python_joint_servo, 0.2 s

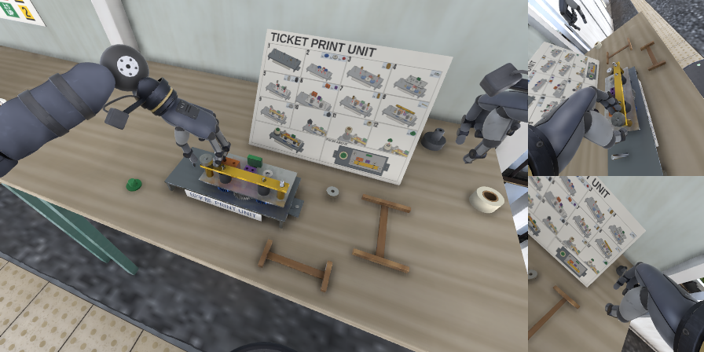R joints 115 84 -99 127 72 -79 54, 469 -370 1052, 0 0 -100, 98 -18 0, 19, tips 15 23 125, 15 71 126, 6 43 74, -10 41 66, -21 39 60. L joints 76 44 -71 92 108 -74 -50, 529 123 963, -1 0 -100, 8 100 0, 36, tips 16 -21 124, 24 -72 125, 6 -72 125, -10 -40 61, -22 -39 56. Torso joints 666. Base. Head 0 50. Camera 138 -11 1374, 64 1 -77, 0 -100 -1
right.servo_j([2.002, 1.466, -1.720, 2.209, 1.249, -1.376, 0.937])
right.gripper.move(0.019)
right.move_thumb(0.015, 0.023, 0.125)
right.move_index(0.015, 0.071, 0.126)
right.move_middle(0.006, 0.043, 0.074)
right.move_ring(-0.010, 0.041, 0.066)
right.move_little(-0.021, 0.039, 0.060)
left.servo_j([1.329, 0.765, -1.244, 1.607, 1.890, -1.299, -0.879])
left.gripper.move(0.036)
left.move_thumb(0.016, -0.021, 0.124)
left.move_index(0.024, -0.072, 0.125)
left.move_middle(0.006, -0.072, 0.125)
left.move_ring(-0.010, -0.040, 0.061)
left.move_little(-0.022, -0.039, 0.056)
torso.move(0.666)
base.move(0.000, 0.000, 0.000)
head.move(0.000, 0.873)

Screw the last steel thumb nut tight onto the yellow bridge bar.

right.servo_j([2.002, 1.466, -1.720, 2.208, 1.249, -1.376, 0.936])
right.gripper.move(0.018)
right.move_thumb(0.016, 0.023, 0.125)
right.move_index(0.015, 0.070, 0.126)
right.move_middle(0.006, 0.044, 0.075)
right.move_ring(-0.010, 0.041, 0.065)
left.servo_j([1.327, 0.849, -1.265, 1.761, 1.734, -1.131, -0.511])
left.move_ring(-0.010, -0.040, 0.063)
left.move_little(-0.022, -0.039, 0.057)
